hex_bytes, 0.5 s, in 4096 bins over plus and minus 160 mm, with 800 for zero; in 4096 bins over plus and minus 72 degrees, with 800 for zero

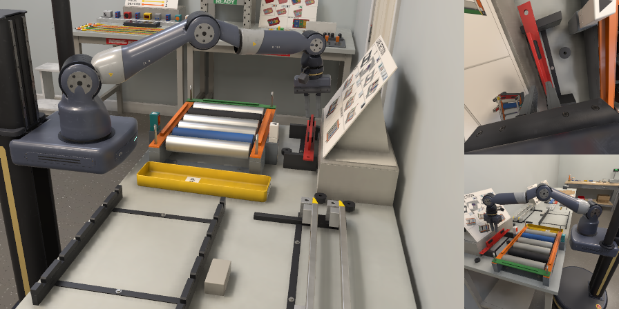R 272 526 1483, 10 99 -2, -98 10 17, 19. Base. Camera 666, 1 42 91, 100 -3 0

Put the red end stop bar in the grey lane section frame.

808834A00800800800D9F800800800
